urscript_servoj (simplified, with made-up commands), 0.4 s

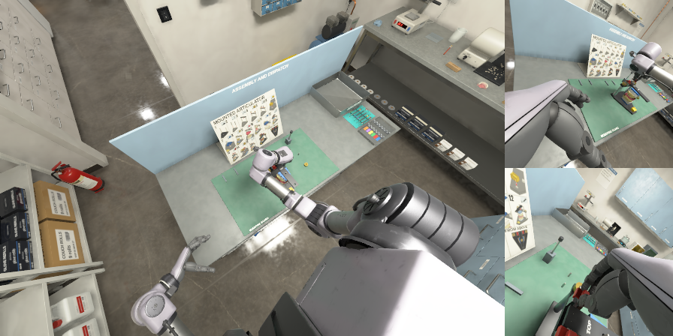R joints -1 6 87 -42 -98 101, 353 -450 178, -7 -20 -98, -22 -95 21, 5, tips 16 36 124, 21 57 125, 5 56 125, -12 43 56, -28 41 51. L joints -14 6 120 60 -90 8, 298 93 244, -50 -67 -55, -86 47 21, 96, tips 15 12 123, 26 -105 124, 5 -106 125, -16 -106 122, -40 -102 103. Torso joints 752. Base. Head -48 66. Camera 200 -44 962, 27 -30 -91, -74 -67 0
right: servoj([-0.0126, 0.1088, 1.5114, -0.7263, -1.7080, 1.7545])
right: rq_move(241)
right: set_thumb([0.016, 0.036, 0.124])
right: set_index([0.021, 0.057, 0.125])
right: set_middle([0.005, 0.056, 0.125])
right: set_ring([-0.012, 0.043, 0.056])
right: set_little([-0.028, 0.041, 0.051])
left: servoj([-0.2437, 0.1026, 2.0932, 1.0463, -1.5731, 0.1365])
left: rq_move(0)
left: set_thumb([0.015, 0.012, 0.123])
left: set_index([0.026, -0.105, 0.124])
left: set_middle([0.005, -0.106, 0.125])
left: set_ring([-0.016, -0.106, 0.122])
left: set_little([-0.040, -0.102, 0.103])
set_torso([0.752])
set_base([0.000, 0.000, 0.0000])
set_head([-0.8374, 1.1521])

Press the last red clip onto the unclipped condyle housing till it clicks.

right: servoj([-0.0229, 0.1177, 1.5207, -0.6967, -1.6904, 1.7328])
right: rq_move(255)
right: set_thumb([0.021, 0.066, 0.109])
right: set_index([0.019, 0.037, 0.116])
right: set_middle([0.005, 0.038, 0.115])
